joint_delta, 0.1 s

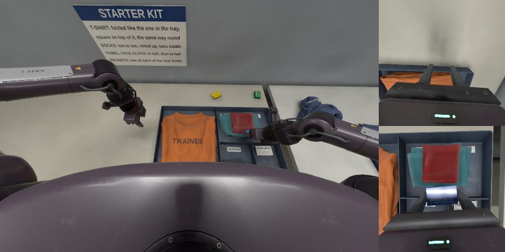R joints 66 92 -97 132 -43 -30 -67, 364 -320 117, 37 2 -93, 6 -100 0, 74. L joints 103 54 -120 116 -67 -6 58, 425 235 150, 8 1 -100, 100 -3 8, 44. Torso joints 823. Base. Head 0 63. Camera 118 -1 694, 45 0 -89, 0 -100 0

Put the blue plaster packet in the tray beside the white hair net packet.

R469591479525571520425499 L500500500499500500500500 B500500500 E500500
